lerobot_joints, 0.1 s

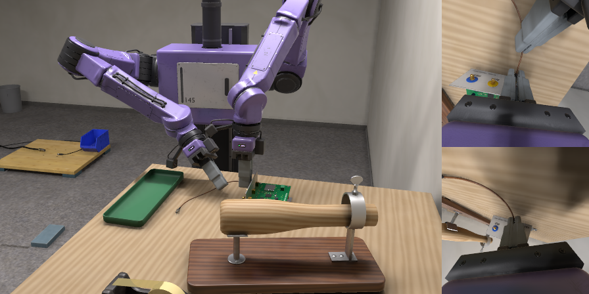R joints 111 20 59 114 34 31 -148, 478 101 30, 43 63 -64, -88 16 -44, 2. L joints 149 9 19 109 -14 -49 129, 486 164 44, 7 0 -100, -99 9 -7, 8. Torso joints 621. Camera 1478 275 511, -92 -16 -35, -17 99 -1
{"right_j1.pos": 110.9, "right_j2.pos": 20.2, "right_j3.pos": 58.5, "right_j4.pos": 113.9, "right_j5.pos": 34.1, "right_j6.pos": 31.3, "right_j7.pos": -147.7, "right_grip.pos": 2, "left_j1.pos": 148.6, "left_j2.pos": 8.8, "left_j3.pos": 19.0, "left_j4.pos": 109.2, "left_j5.pos": -14.5, "left_j6.pos": -48.9, "left_j7.pos": 129.4, "left_grip.pos": 8, "t1.pos": 621.4}

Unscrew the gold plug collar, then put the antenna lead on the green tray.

{"right_j1.pos": 110.9, "right_j2.pos": 20.3, "right_j3.pos": 58.4, "right_j4.pos": 113.9, "right_j5.pos": 34.1, "right_j6.pos": 31.1, "right_j7.pos": -147.7, "right_grip.pos": 3, "left_j1.pos": 158.9, "left_j2.pos": -0.2, "left_j3.pos": 13.8, "left_j4.pos": 125.3, "left_j5.pos": -29.6, "left_j6.pos": -15.2, "left_j7.pos": 131.3, "left_grip.pos": 6, "t1.pos": 621.5}
